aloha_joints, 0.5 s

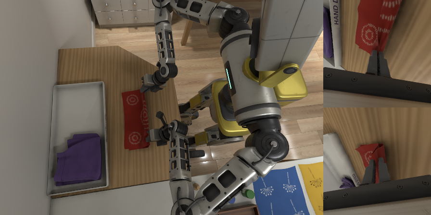R joints 80 39 -117 127 -152 74 13, 389 -123 861, 53 3 -85, -85 -5 -53, 9. L joints 75 39 -115 128 27 -80 18, 377 130 854, 53 3 -85, -85 -5 -53, 2. Torso joints 446. Base. Camera 397 251 1688, -11 -31 -94, -99 8 8
[1.315, 0.676, -2.004, 2.235, 0.467, -1.394, 0.319, 0.02, 1.394, 0.683, -2.046, 2.222, -2.645, 1.284, 0.222, 0.08, 0.446, 0.000, 0.000, 0.000]

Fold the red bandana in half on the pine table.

[1.224, 0.640, -2.074, 2.258, 0.278, -1.479, 0.418, 0.01, 1.374, 0.618, -2.196, 2.254, -2.838, 1.339, 0.410, 0.07, 0.448, 0.000, 0.000, 0.000]
